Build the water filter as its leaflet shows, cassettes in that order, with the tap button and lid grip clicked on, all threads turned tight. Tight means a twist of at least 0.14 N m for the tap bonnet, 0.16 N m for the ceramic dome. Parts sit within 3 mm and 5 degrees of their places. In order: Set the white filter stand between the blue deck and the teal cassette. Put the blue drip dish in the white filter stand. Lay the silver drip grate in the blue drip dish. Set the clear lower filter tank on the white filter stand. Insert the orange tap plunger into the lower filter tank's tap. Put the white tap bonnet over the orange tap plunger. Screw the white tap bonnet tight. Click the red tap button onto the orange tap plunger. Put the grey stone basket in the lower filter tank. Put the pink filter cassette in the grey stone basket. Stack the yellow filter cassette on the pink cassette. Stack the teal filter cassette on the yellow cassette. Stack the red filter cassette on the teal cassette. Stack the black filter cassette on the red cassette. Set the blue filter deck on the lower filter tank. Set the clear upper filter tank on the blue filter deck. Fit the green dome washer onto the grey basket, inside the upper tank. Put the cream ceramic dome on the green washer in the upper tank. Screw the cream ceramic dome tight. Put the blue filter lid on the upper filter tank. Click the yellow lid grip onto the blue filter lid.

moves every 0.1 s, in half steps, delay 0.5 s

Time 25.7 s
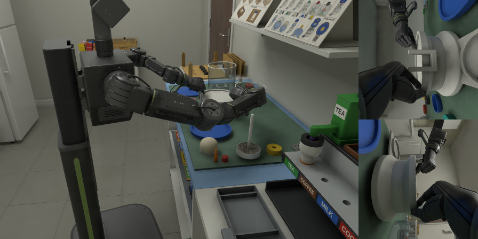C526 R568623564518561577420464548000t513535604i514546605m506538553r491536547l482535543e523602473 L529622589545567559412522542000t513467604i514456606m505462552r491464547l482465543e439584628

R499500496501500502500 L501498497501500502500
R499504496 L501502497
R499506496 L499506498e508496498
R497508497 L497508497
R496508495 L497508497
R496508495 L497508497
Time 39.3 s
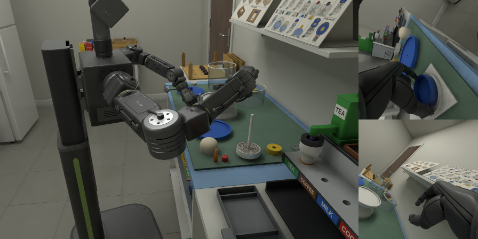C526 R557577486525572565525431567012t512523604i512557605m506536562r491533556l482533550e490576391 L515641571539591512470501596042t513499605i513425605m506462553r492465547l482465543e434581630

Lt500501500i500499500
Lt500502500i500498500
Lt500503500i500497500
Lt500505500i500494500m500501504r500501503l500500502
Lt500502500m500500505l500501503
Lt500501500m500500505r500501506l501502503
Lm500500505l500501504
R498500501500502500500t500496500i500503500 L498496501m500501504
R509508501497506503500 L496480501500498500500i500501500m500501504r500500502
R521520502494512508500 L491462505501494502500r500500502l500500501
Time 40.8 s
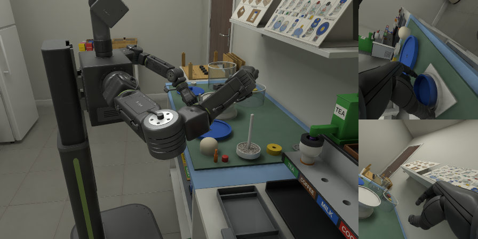C526 R558577486525573564527431567016t512520604i512559605m506536562r491533556l482533550e491576391 L514639571539591512470500595051t512504604i513417605m506464562r492466554l482467548e434581630

R575566506490538528500e548518540 L445408551489458518500
R577568505490538528500 L446406555487458519500
R577568505491538530500 L451406559487458519500
R578570503493540531500 L465406568485458519500
R578570503495540531500 L482410577484458517500
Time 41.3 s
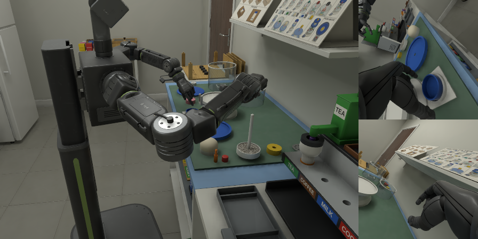C526 R569587486525580554547441565017t512519604i512560605m506536562r491533556l482533550e497580396 L508626577529594515454500589051t512504604i513417605m506464562r492466555l482467550e423575633

R578570503497540530500 L509422583484460515500
R577572505499538530500 L533436584483460514500e516480499
R578572503501538531500 L549456577485464511500e535482499
R578572503503538530500 L554472567487468510500e544482499
R578572503506538532500 L552484553490474507500
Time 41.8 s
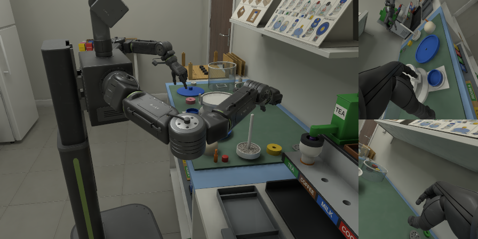C526 R584601487519588544573457553017t512519604i512560605m506536562r491533556l482533550e506585405 L499608588513598513431500572051t512504604i513417605m506464562r492466555l482467550e411570633

R576570501507538529500 L544490539491478505500
R576570501509538529500 L528496523
R573568500511538528500 L514498512
R568564502512536526500
R559556501511532522500
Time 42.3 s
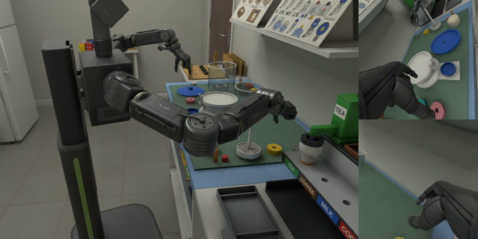C526 R599615487511590541591475532017t512519604i512560605m506536562r491533556l482533550e515590417 L506597603502600504415500553051t512504604i513417605m506464562r492466555l482467550e416567633

R549548502510526518500
R538536501508520512500
R523524501505514509500
R512512498
hold
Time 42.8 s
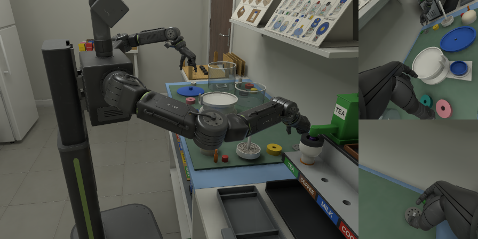C526 R614629488504589546599492507017t512519604i512560605m506536562r491533556l482533550e522594433 L511597607500600501411500546051t512504604i513417605m506464562r492466555l482467550e419567633

hold
hold
hold
hold
hold
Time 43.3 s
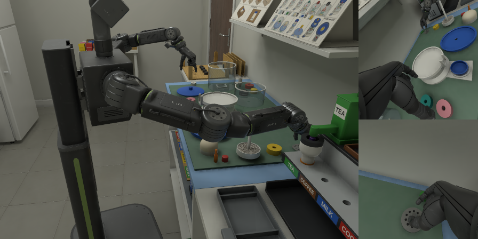C526 R621635488502587550600500496017t512519604i512560605m506536562r491533556l482533550e525594442 L511597607500600501411500546051t512504604i513417605m506464562r492466555l482467550e419567633

hold
L499498496
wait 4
R495516497
R495532497502500499500
R495540497
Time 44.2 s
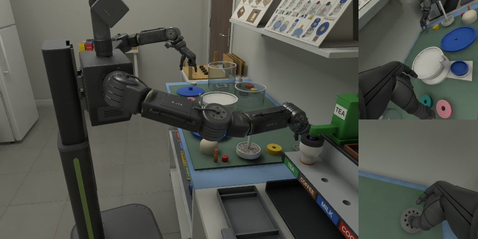C526 R621635488502587549600500495017t512519604i512560605m506536562r491533556l482533550e525594442 L511597607500600501411500546051t512504604i513417605m506464562r492466555l482467550e419567633

R495538497t500502500i500499500
R496526499t500504500i500496500
R496514499
Rt500504500i500496500
R496502499i500496500
Rt500503500i500496500
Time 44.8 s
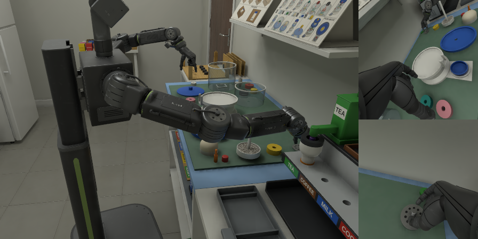C526 R621640487502587550600500495017t512519604i512560605m506536562r491533556l482533550e525596443 L511597607500600501411500546051t512504604i513417605m506464562r492466555l482467550e419567633

Ri500496500
Rt500503500i500496500
Rt500503500i500496500
Rt500503500i500496500
Rt500503500i500495500
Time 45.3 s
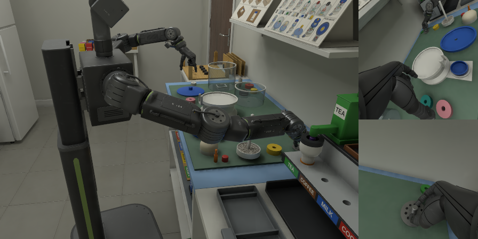C526 R620642487502586550600500495009t512524604i513554605m506536562r491533556l482533550e524597444 L511597607500600501411500546051t512504604i513417605m506464562r492466555l482467550e419567633

Rt500499500i500499500
R497498499t501504499i501495498m500500499r500500499l501500499
Rt501509497i502491496m500500497r500500497l501500498
Rt501513496i502489496
R497494499m500500497l501500498
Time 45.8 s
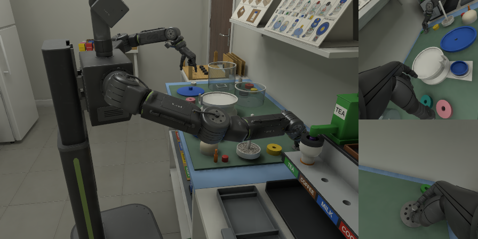C526 R620642488502586550600500495003t512527604i513549606m506536562r491533556l482533550e524597444 L511597607500600501411500546051t512504604i513417605m506464562r492466555l482467550e419567633

R496476499m500500497r500500498l501500498
R492456502i502489496r500500498
R478436515500498500500m500500497r500500498l500500498e499474465
R456426528500496500500r500500498l500500498
R433424546500492500500
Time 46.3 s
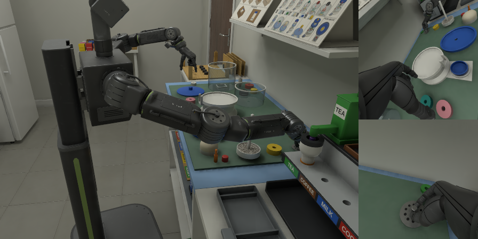C526 R620642488502586550600500495002t512528604i514548605m506536559r491533553l482533548e524597444 L511597607500600501411500546051t512504604i513417605m506464562r492466555l482467550e419567633

R412430559500492500500t503511497m500500498r500500498l500501498
R399436571500492500500
R390442576500492500500
R386446579500490500500t502511496m500501498r500501498l500501499
R385450582501490502500
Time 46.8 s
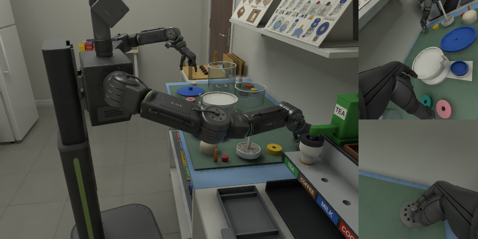C526 R616632491502587550600500497001t512529604i514548605m506537556r492533551l482533545e524593436 L511597607500600501411500546051t512504604i513417605m506464562r492466555l482467550e419567633

R385454582503490501500
R385456582503490501500e503490501
R385456582
R385456582500492500500r500501500
R385458582500490500500
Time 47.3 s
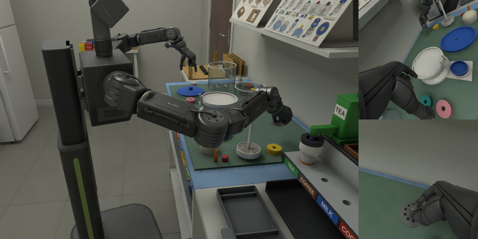C526 R596620506500587549600499502002t513529604i514548605m506537553r492534548l482534543e521591428 L511597607500600501411500546051t512504604i513417605m506464562r492466555l482467550e419567633

R385460582500490500500
R385462582501490502500e519488547
R383466582501492502500e522470550
R383470582501490502500r500501499e524450555
R383472582500492500500e524430564
